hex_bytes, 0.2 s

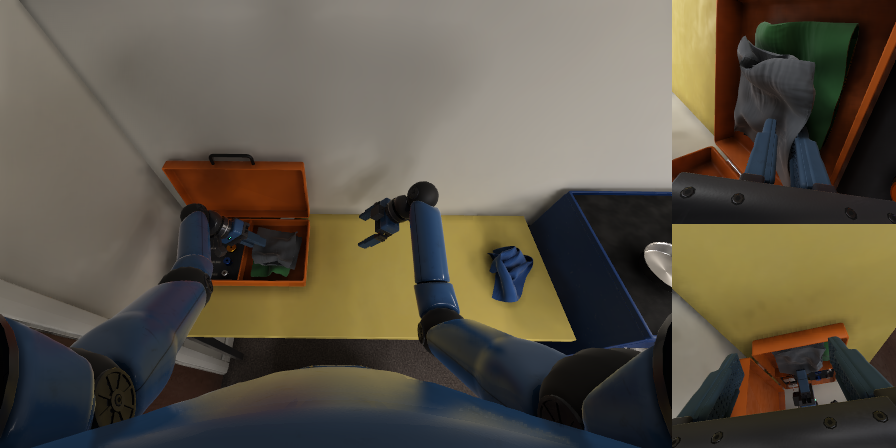R 87 731 444, -58 81 5, -7 1 -100, 90. L -260 835 455, 67 74 0, -74 67 0, 19. Base. Head 0 57. Camera 887, 0 84 54, 100 0 0

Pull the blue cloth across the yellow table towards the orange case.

8008008008008008000A08077F9766800800800CD8800800800800800
